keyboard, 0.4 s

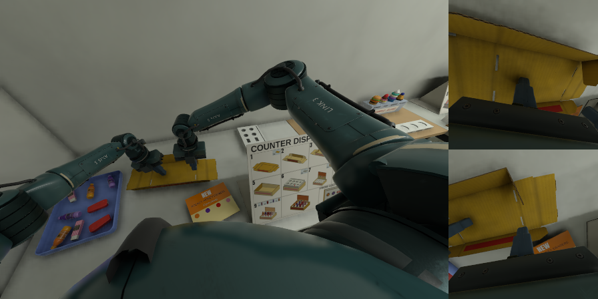R -124 498 367, 0 100 0, 99 0 13, 0. L -274 558 381, 33 94 6, 93 -34 13, 0. Base. Head -24 47. Camera 572, 0 73 68, 100 0 0

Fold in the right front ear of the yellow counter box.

R> d48 f11 s54
